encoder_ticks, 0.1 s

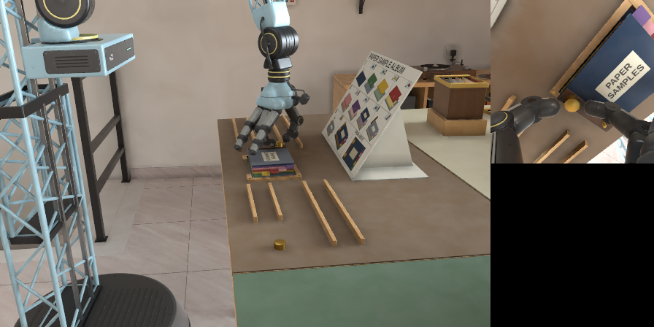R joints -10 49 -18 118 41 20 98, 616 -50 46, 0 -1 -100, -76 -65 1, 33, tips 0 -29 157, 30 125 157, 0 27 160, -30 125 157. Torso joints 665. Camera 526 -1330 448, -1 94 -34, 100 -1 -3
1931,2601,1841,3386,2520,2277,3160,33,0,-29,157,30,125,157,0,27,160,-30,125,157,665

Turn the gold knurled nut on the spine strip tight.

1989,2588,1908,3387,2393,2250,2932,33,0,-29,157,30,125,157,0,27,160,-30,125,157,665
